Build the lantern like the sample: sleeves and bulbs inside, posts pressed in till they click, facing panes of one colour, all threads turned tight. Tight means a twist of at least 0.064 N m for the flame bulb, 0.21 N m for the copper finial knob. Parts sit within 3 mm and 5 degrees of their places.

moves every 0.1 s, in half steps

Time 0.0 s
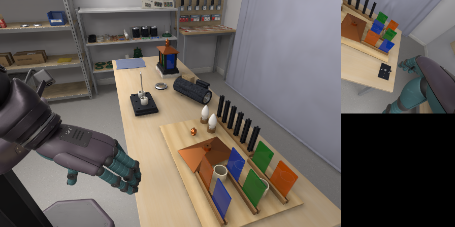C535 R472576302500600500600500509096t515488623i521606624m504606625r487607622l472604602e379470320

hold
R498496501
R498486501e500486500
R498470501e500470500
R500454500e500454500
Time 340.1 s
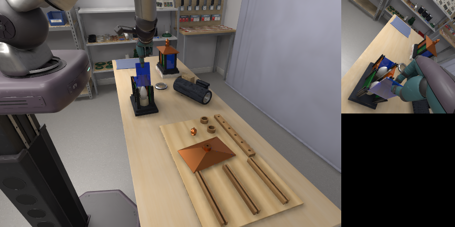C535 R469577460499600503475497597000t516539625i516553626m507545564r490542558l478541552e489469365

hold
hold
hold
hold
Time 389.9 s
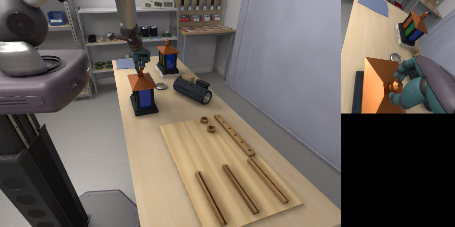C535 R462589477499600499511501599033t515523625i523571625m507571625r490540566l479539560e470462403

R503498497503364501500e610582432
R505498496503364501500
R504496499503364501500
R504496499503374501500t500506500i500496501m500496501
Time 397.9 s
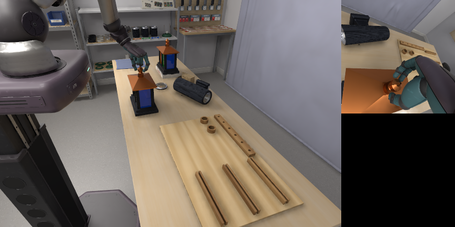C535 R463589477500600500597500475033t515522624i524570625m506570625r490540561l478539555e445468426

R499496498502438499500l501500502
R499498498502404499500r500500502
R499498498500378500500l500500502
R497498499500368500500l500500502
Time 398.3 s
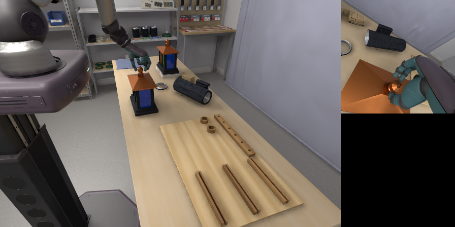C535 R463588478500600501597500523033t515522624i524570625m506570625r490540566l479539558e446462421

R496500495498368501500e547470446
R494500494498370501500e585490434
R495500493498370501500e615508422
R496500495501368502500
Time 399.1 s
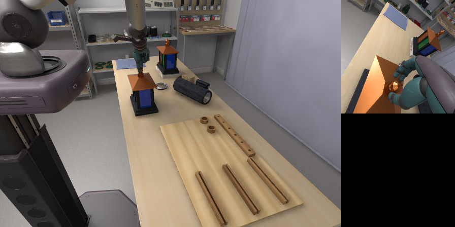C535 R462589477500600499479501598033t515522625i524571625m506570625r490540566l479539559e478467397

R505496496503364501500
R504498499503366501500t500503500i500497500m500498500
R503498497501396502500t500506500i500495500m500495500
R503498497500440500500i500495500
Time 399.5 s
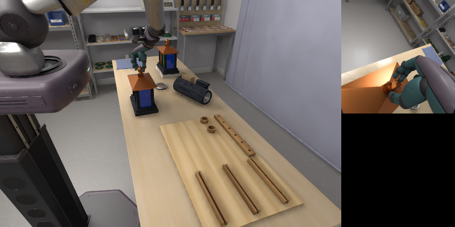C535 R463589477500600500418500557028t515525625i524568625m506568625r490540566l479539559e488481396

Rt500505500i500495500m500495500
R497498499500496500500t499500500i500495500m501495500
R497498499500534500500t500502500i499499500m500499500
R497498499500578500500t500508498i499497499m500498499r500500499
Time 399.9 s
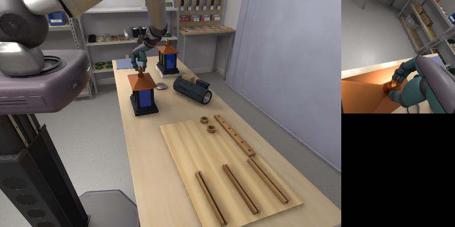C535 R463589477500600500415500552023t515526625i524564626m506564626r490540566l479539559e488482397

R499498498500616500500t501514496i499496498m500497498r500500497l501500497
R497498499500634500500t502515496i499494498m500495498
R497498499500640500500i499493498m500494498r500500497
R497498499502642499500r500500497l501500498
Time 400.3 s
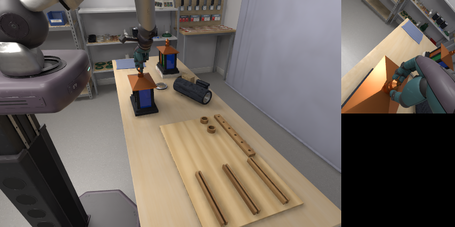C535 R463589477499600499469501595021t514528624i524564625m506564625r490540563l479539556e481470396

R499498498502640499500r500500497l501501498e374428582
R499496498501636497500t504515496i499495499r500500497l500500498
R499496498501630497500r500500497l500500498e355462595
R500496500501628496500e374482582
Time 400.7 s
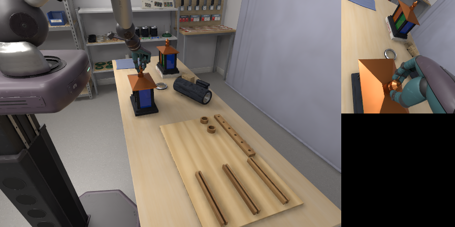C535 R463589477498600500546501589021t514528624i524563625m506564625r490540560l479539554e459459410

R500496500501626497500r500501498l500501498e411504567
R500496500499632498500
R499496498497636499500
R497498499498640501500r499501499l500501499
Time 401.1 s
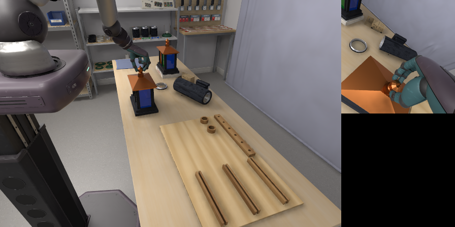C535 R463589477500600501594500533021t515527625i524563625m506563625r491541558l479540552e447461420

R495498498498628501500
R495498498498588501500
R496498499498546501500t503510498i499497499m500497499
Rt500502500i500499500m500499500
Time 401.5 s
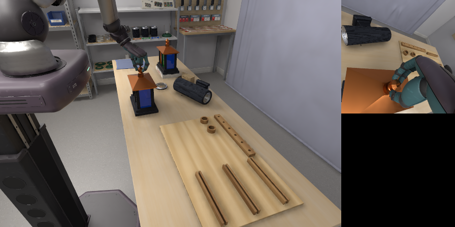C535 R463589477500600500597500476021t515527625i524564626m506564625r490541557l478541551e446468426

Rt499498500i500501500m500501500
R497498499t500496500i500503500m500503500
Rt500494500i500507500m500506500r500500501l500499501
Rt500496500m500506500r501498503l500499504
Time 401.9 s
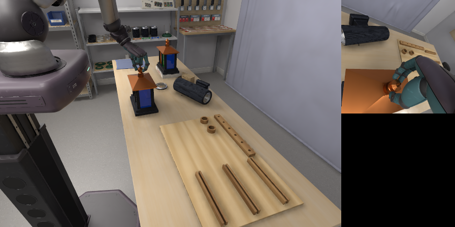C535 R463589477500600500597500474029t515523625i524567626m506567625r490541557l478541551e446468426

Rt500499500m500504500r500499506l500499503
Rm500501500l501499506
hold
R499498498500492500500r500500502
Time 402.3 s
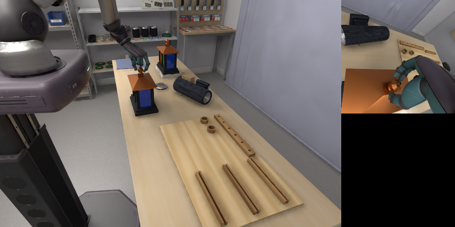C535 R463589477500600500597500475034t515522625i524571626m506571625r490540563l479539558e446468426

R499498498500478500500r500500502l500500502
R499498498500444500500t500501500r500500502
R499500498500408500500r500500502
R499498498502382499500
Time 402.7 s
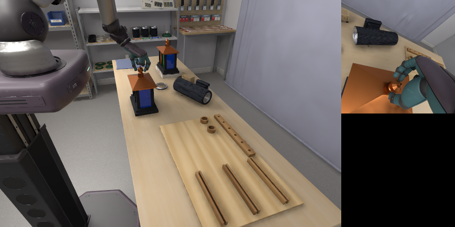C535 R463589477500600500600500501033t515523625i524571626m506571625r490540566l479539560e446465424

R499498496502370499500
R496498495500366500500
R495500493498366501500e577486435
R495500493498366501500e612506421
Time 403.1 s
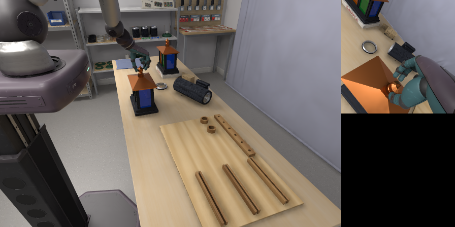C535 R463588478500600500572500570033t515523625i524571626m506571625r490540566l479539560e452459415

R495500493501366502500e636526409
R498498494501366502500e639544405
R499498496503364501500
R501496497503364501500
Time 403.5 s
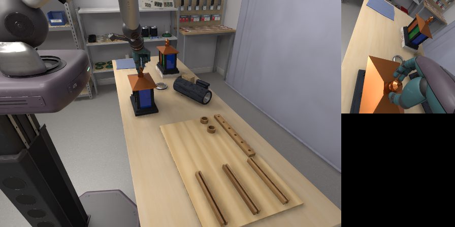C535 R462589477500600499502501600033t515523625i524571626m506571625r490540566l479539560e473464401

R503496497503364501500
R505496496503364501500
R505498496503364501500t500503500i500497500m500498500
R505498496503392501500t500506500i500493500m500495500
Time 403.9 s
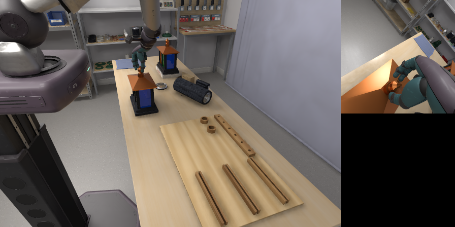C535 R462589477500600499430501571032t515523625i524571626m506570626r490540566l479539560e486477395

R504498499500434500500t500506500m500495500
Rt500506500i500493500m500494500
R497498499500494500500t500501500i500498500m500494500
R497498499500530500500t500504499i499497499m500499499
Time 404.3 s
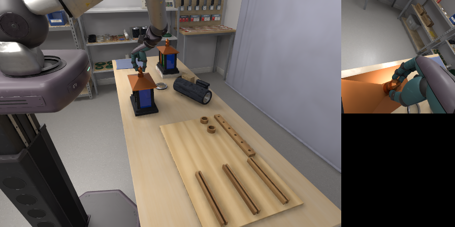C535 R463589477500600500412501548023t515527625i524565626m506565626r490540566l479539560e488483397

R497500499500574500500t500510497i499495498m500498498r500500498l500500499
R499498498500612500500t501515496i499494498m500496498r500500497l501500497
R497498499502634499500t501513496r500500497
R497498499502640499500t502513496r500500497l501501497
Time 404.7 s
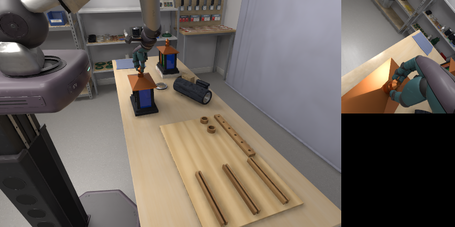C535 R463589477500600499449501586021t514528625i524563625m507565625r490540563l479539557e485474394

R497498499502642499500t503514496i499494498m499495498r500500497
R499498498502640499500t503515496r500500497l500500498e376426581
R499496498501638497500r500500497l500500498e358442596
R501496497499634498500t504515496l500500498
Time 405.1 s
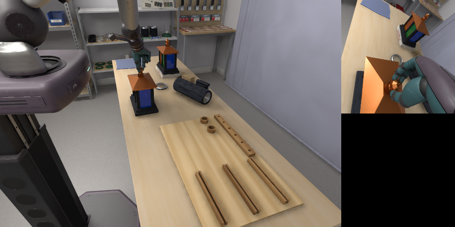C535 R463589477499600500527500596021t513528624i524563625m506564625r490540560l479540555e467461405

R501496497499630498500r500501497l500501498
R502496499499628498500e392498573
R500496500499632498500
R499496498499636498500r500501499l500501498
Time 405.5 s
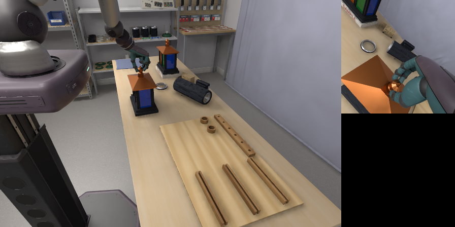C535 R463589477499600501586500551021t515527624i524563625m506564625r490541557l479541553e448460418

R497496499497640499500
R497498497498628501500
R495498498498588501500r499501499
Rt501510498i499497499m500498499r500501499
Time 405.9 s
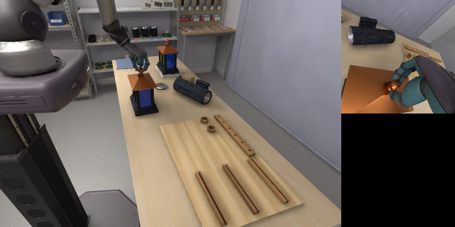C535 R463589477500600501599500487021t515527624i524563625m506564625r490541557l478542551e445467426

R497496499498516501500t500502500i500499500m500499500r500500501
Rt500498500i500501500m500501500r500499501
Rt500496500i500503500m500503500
Rt500495500i500506500m500505500r500500501l500500501
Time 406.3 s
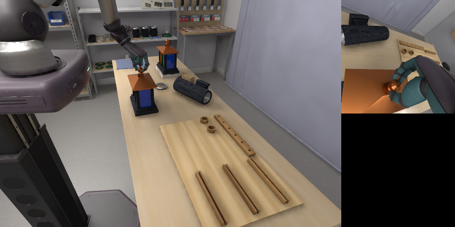C535 R463589477500600500597500474025t515525625i525565625m506565625r490541557l478542551e445468427

Ri499506500m500505500r500498503l501498503
Rt500499500r500499506l501498505
Rl500499503
Rr500500503l500500502
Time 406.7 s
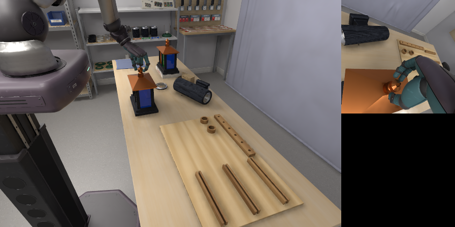C535 R463589477500600500597500474033t515522625i524571625m506570625r490540562l479540555e445468427

R497500499502490499500r500500502l500500502
R497502499502476499500r500500502
R497500499502444499500r500500502l500500502
R499500498500410500500r500500502l500500502
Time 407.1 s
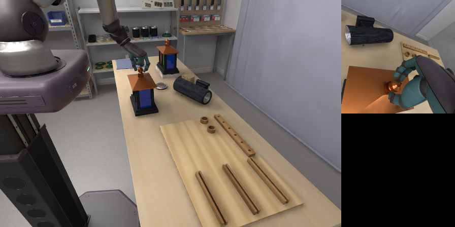C535 R463589477500600500599500487033t515522625i524571625m506570625r490540565l478540557e445466426

R499498498500382500500
R499498498500370500500
R496498495500368500500l501500501
R494500494498370501500e576486438
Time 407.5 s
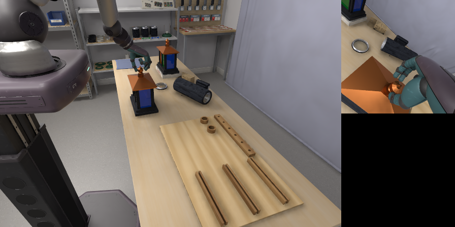C535 R463589478500600501584499555033t515522625i524571625m506570625r490540566l478540559e448460418

R495500491498372501500e612504425
R497500492501368502500
R499498496501366502500
R501498496503364501500
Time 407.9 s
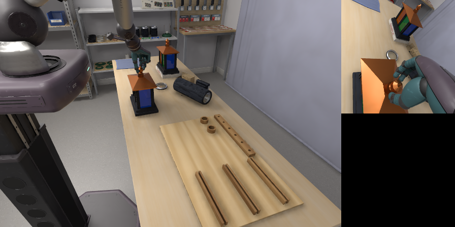C535 R462589477499600499523501597033t515522625i524571625m506570625r490540566l479540559e467461405

R501498497503364501500
R505498496503364501500e606590438
R506496498503364501500
R504496499503364501500
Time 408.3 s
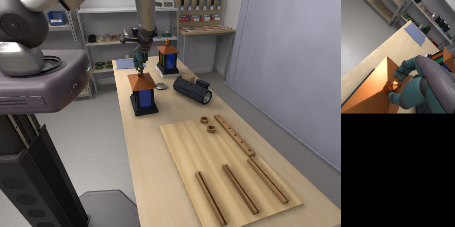C535 R462589477500600499447501584033t515522625i524571625m506570625r490540566l479540559e485474394

R503496497501388502500t500506500i500495500m501496500
R503498497501430502500
Rt500506500i500495500m500495500
R499498498500492500500t500500499i500495500m500495500
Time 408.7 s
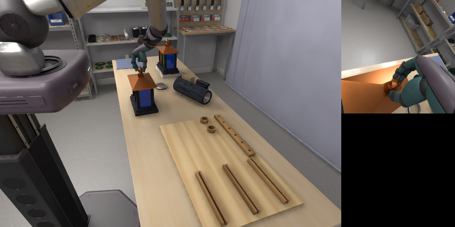C535 R463589477500600499413500549025t515526625i524567625m507567625r490540566l479540559e489484396

R497498499500524500500i500495500m500495500
R497498499500570500500t500503499i500499500m500499500
R499498498500610500500t500510498i500499499m500499499r500501499l500500499
R499498496500632500500t501515497i499497498m500498498r500500497l500500497
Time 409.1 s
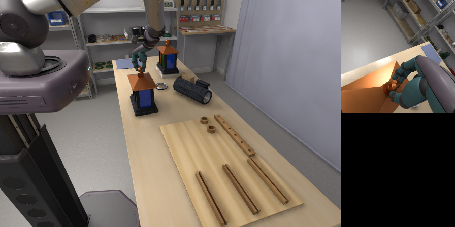C535 R463589477500600499431500572023t514526624i524564626m506564625r490540566l479540559e488479394

R497498497500640500500t503516496i499495498m500495497
R496498499502642499500t504514497r500500497
R496498499501642497500t505514497r500500497l501500498e371420585
R497496499501638497500m499495499r500500497l501501498
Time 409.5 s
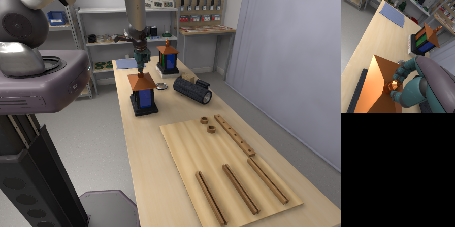C535 R463589477498600499505501600021t513527624i523563625m507564624r490540562l479540556e473464401

R499496498501632497500r500500497l500501498
R499496498501626497500t506515496r500500497l500500498
R500496500501622497500e394496573
R498496501499628498500r500501498l500501498
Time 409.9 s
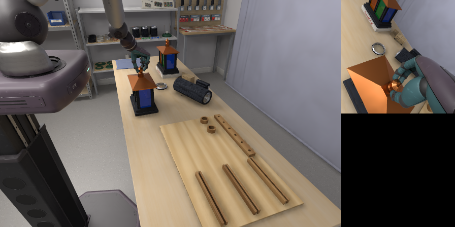C535 R463589477498600501565500576021t514528624i524564625m506564625r490540559l479540554e451459415

R498496501499634498500
R497496499497640499500
R496498499498636501500m500497498r499501499l500501499
R495498498498602501500
